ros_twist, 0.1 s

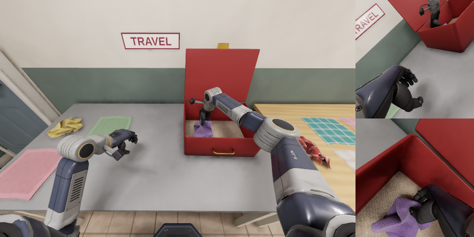R 668 -160 864, -34 0 -94, 94 0 -34, 4, tips 16 40 122, 22 60 126, 4 59 125, -13 58 122, -29 59 110. L 446 222 932, 16 -6 -99, -93 34 -17, 40, tips 15 -19 124, 21 -74 125, 4 -74 125, -13 -75 121, -28 -77 109. Base. Head 0 42. Camera 118 0 1407, 74 0 -67, 0 -100 0

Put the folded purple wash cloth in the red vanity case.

right_twist: {linear: {x: 0.006, y: 0.001, z: 0.072}, angular: {x: -0.01, y: -0.27, z: 0.01}}
right_gripper: {position: 0.031}
right_thumb: {thumb_x: -0.008, thumb_y: -0.038, thumb_z: 0.001}
right_index: {index_x: -0.002, index_y: 0.019, index_z: -0.007}
right_middle: {middle_x: 0.000, middle_y: 0.000, middle_z: 0.000}
right_ring: {ring_x: 0.000, ring_y: 0.013, ring_z: 0.002}
right_little: {little_x: 0.006, little_y: 0.011, little_z: 0.003}
left_twist: {linear: {x: 0.000, y: 0.000, z: 0.000}, angular: {x: 0.00, y: 0.00, z: 0.00}}
left_gripper: {position: 0.041}
left_thumb: {thumb_x: 0.000, thumb_y: 0.000, thumb_z: 0.000}
left_index: {index_x: 0.000, index_y: 0.000, index_z: 0.000}
left_middle: {middle_x: 0.000, middle_y: 0.000, middle_z: 0.000}
left_ring: {ring_x: 0.000, ring_y: 0.000, ring_z: 0.000}
left_little: {little_x: 0.000, little_y: 0.000, little_z: 0.000}
cmd_vel: {linear: {x: 0.000, y: 0.000}, angular: {z: 0.00}}
head: {pan: 0.00, tilt: 0.00}
